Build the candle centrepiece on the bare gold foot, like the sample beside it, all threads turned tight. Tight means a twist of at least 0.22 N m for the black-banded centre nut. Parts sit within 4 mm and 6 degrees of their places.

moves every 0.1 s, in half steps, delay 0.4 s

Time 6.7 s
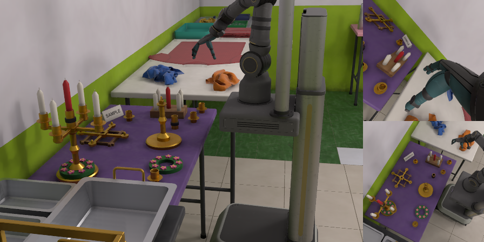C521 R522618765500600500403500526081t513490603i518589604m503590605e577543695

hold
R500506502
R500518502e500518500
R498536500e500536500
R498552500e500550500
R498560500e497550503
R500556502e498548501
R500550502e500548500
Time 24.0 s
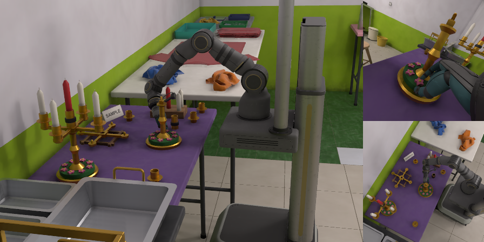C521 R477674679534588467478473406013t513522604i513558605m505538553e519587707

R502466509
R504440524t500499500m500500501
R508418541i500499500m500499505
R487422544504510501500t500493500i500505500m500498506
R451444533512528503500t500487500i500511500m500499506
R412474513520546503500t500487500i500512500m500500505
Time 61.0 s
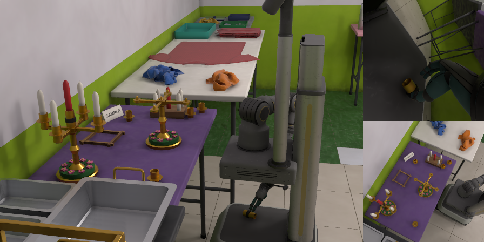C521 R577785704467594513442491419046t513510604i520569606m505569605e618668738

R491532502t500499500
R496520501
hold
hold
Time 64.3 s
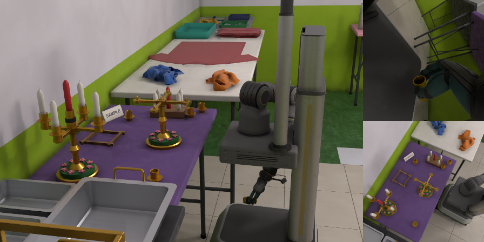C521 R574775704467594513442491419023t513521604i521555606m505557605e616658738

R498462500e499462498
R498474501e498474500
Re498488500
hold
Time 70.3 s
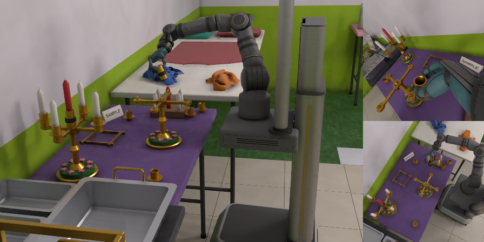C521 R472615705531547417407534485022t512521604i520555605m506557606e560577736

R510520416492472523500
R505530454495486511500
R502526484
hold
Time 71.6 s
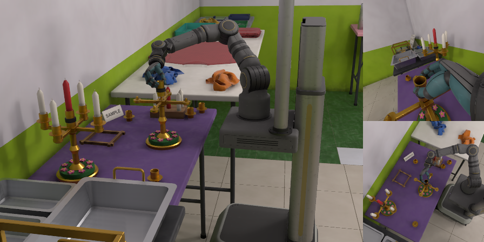C521 R474620667548555431418500443022t514521604i520555605m506557605e546585739

R500508500t500521493
R500510500
R500498502
hold
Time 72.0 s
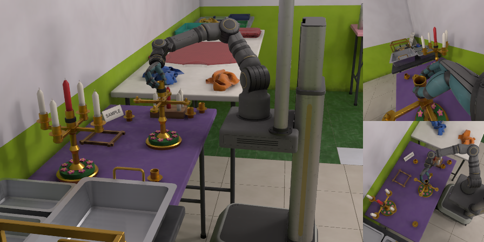C521 R475621667547559434418501443022t515521604i520555605m506556605e547583737

hold
hold
hold
R500500500
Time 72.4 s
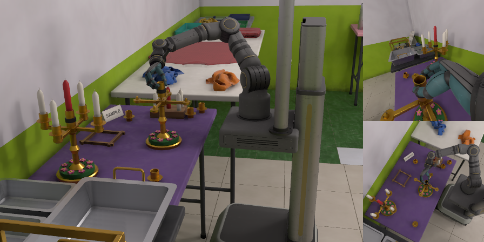C521 R475621667546560435418501443022t515521604i520555605m506556605e547583737

hold
R500496500499500504500
R501494502496502509500t499521493
R501498502496500509500
R500504500
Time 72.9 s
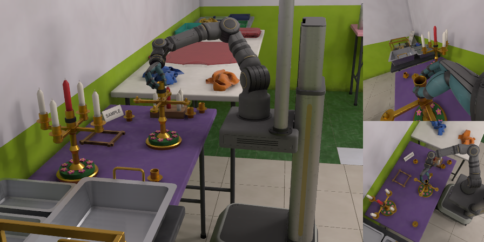C521 R475621667546561435418502443022t514521604i520555605m506556605e547583737

R500510500500500502500
R500512500
R500512502
R498510501
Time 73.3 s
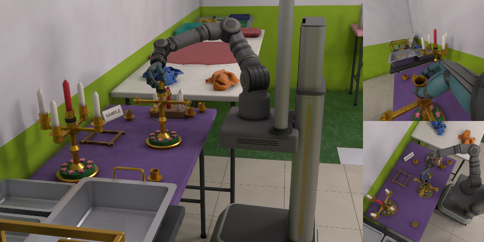C521 R475621667543561434418497443022t513521604i520555605m506557605e549583738

R500510500
R500510502
R500498502
hold
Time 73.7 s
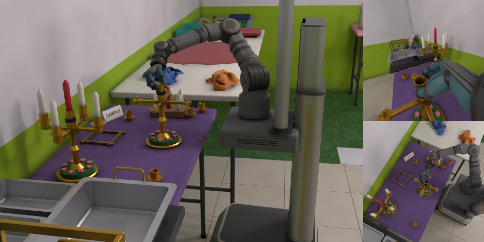C521 R475623667543561434418496443022t513521604i520555605m506557605e548584739

hold
hold
hold
hold
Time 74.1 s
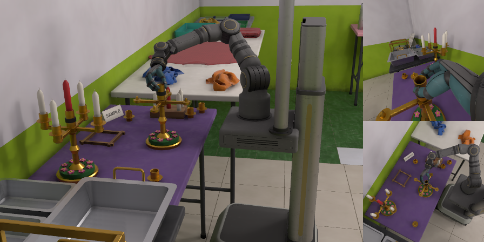C521 R475623667543561434418496443022t513521604i520555605m506557605e548584739

Rt500512497i500494499m500494498
Rt500501500i500499500m500499500
Rt500499500i500501500m500501500
Rt500499500i499501500m500501500
Rt500498500i499502500m500502500
R500500500t500498500i500502500m500503500
Rt500492499i500509499m500508499
Rt500492500i500510499m500508499
Rt500494500
Ri500503500
hold
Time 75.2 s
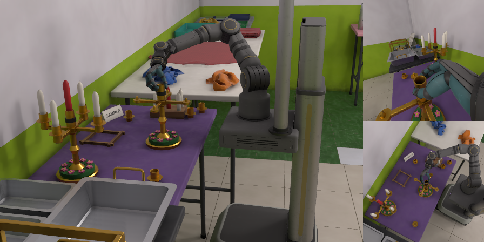C521 R475623667543561434418496443029t513518604i520559606m506561606e548584739

hold
R497490505
R490468514
R487454519501492504500t500498500i500502500m500502500
R490452516502478515500
R494462507504462526500
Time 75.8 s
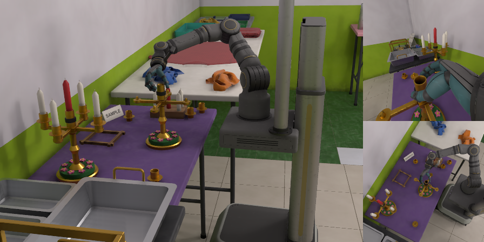C521 R475623667543561434418496443044t513511604i520567605m506568605e548584739

R496474499504448532500
R499484496505440536500
R499490494505438538500
R504492493506438541500
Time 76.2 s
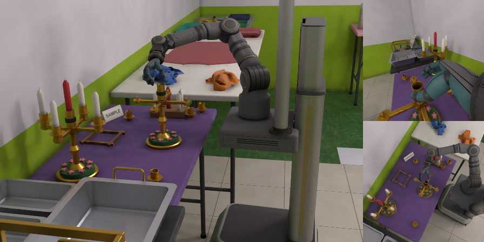C521 R473617670544563437421494439047t513510604i520569605m506569605e547584738

R504492493506438541500
R504490491506438541500
R504490491507438539500
R506492491507438539500
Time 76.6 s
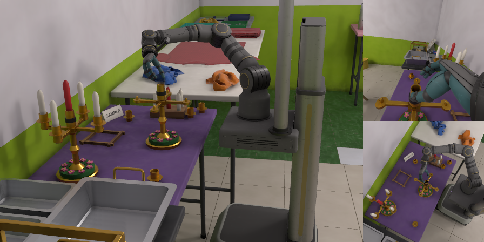C521 R473613670548576456450482415048t513509604i520569605m506570605e537588735

R508494492507438539500
R508496494505438538500
R508496494507438539500
R507498496507438539500
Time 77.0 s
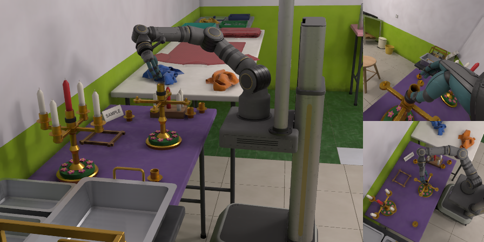C521 R473612669539589477493478403048t513509604i520569605m506570605e527591728

R507498496505440538500
R507506496504450532500
R507518496503468521500
R505522497e500506508
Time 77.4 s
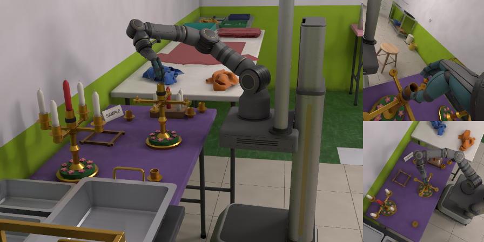C521 R474612668522597493537485408048t513509604i520569605m506570605e522591721

R502516500
R500506500500500500500
hold
hold
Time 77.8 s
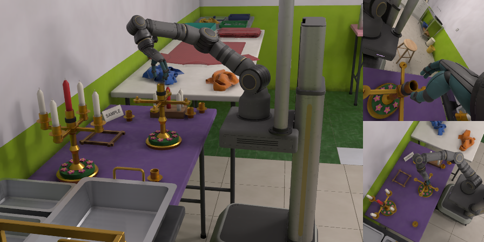C521 R475613667502600500566499425048t513509604i520569605m506570605e522589717

Re505490497
Re513474489
Re522460479
Re526454469
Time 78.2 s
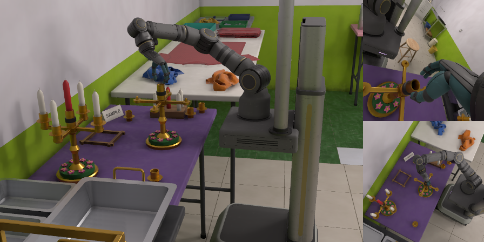C521 R475615667501600501567500426048t513509604i520569605m506570605e521590718

Re525456465
Re524460463
Re520466462
Re518470459
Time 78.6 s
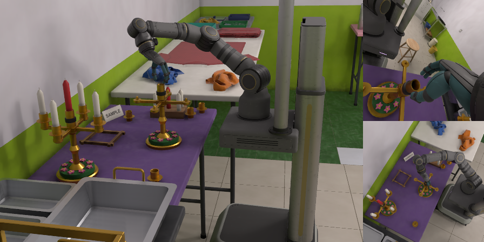C521 R475615667501600501567500426048t513509604i520569605m506570605e523586716

Re516474459
Re514478458
Re512482460
Re510488467
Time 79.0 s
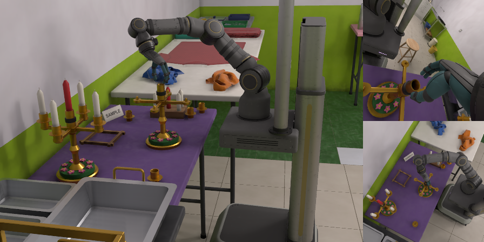C521 R475615667501600501567500426048t513509604i520569605m506570605e528579710

hold
hold
hold
R500516502t500501500i500499500m500499500
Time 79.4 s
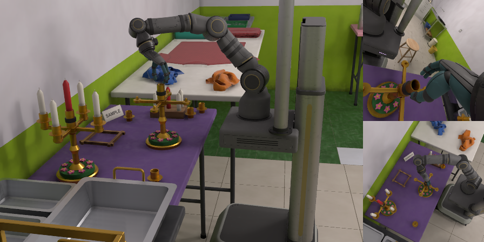C521 R475615667501600501567500426048t513509604i520569605m506570605e530574702

R500534502
R499548504
R501550504
R501546502
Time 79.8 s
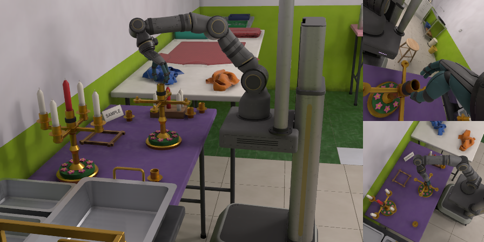C521 R475615667501600501567500426048t513509604i520569605m506570605e531574700

R500538500
R500524500
hold
hold
